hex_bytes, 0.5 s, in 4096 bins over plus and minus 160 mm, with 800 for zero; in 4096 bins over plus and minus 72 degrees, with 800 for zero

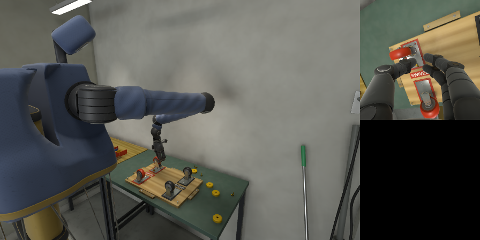R -169 678 1341, 5 96 27, 54 21 -82, 15, tips 0 -20 177, 15 17 178, -15 17 178. Base. Camera 826, 0 26 97, 100 1 0

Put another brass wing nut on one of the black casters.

C37B4A7359A5949802E79800800800800800800800800800800801801
